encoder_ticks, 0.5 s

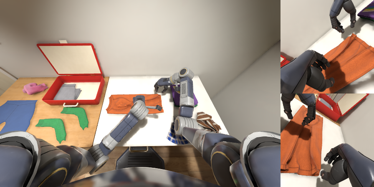R joints 7 37 3 67 38 -94 -73, 554 -156 836, 1 5 -100, 33 94 5, 28, tips 15 25 124, 21 68 126, 4 69 126, -13 69 121, -27 71 109. L joints -21 9 -25 104 -26 -83 44, 423 -9 836, 9 1 -100, -100 -1 -9, 33, tips 15 -23 124, 21 -70 126, 4 -71 125, -12 -71 122, -28 -73 109. Torso joints 579. Base. Head 0 54. Camera 106 -1 1430, 58 0 -81, 0 -100 0
2128,2468,2077,2811,2476,973,1213,28,15,25,124,21,68,126,4,69,126,-13,69,121,-27,71,109,1804,2153,1758,3234,1748,1104,2551,33,15,-23,124,21,-70,126,4,-71,125,-12,-71,122,-28,-73,109,579,0,0,2048,2049,2667

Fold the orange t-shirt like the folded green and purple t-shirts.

2126,2480,2062,2769,2476,974,1164,28,15,25,124,21,69,125,4,69,126,-13,69,121,-27,71,109,1722,2255,1730,3104,1764,1076,2666,33,15,-23,124,21,-70,126,4,-71,125,-12,-71,122,-28,-73,109,579,0,0,2048,2050,2667
